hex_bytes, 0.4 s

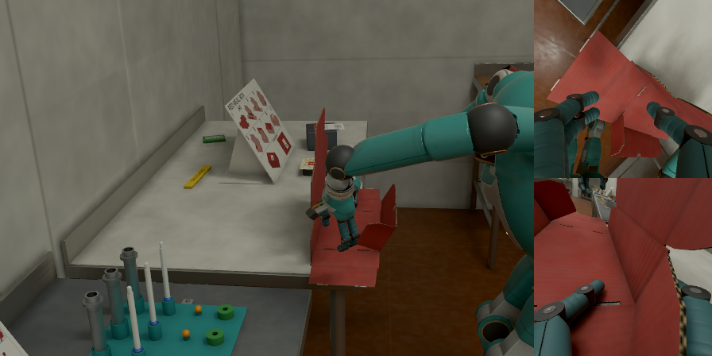R 153 724 1684, -47 28 -84, -86 -33 38, 48, tips 0 -33 145, 12 33 147, -12 33 146. L 128 640 1325, -3 89 45, -48 -41 78, 60, tips 0 39 146, 12 -38 147, -12 -38 146. Base. Camera 1548, -2 35 94, 100 5 0

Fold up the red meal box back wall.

8008008008008008009478007F28008007FC7E6800800800A6B91AA5C8BE72F65485E800800800800800800800800800800800800
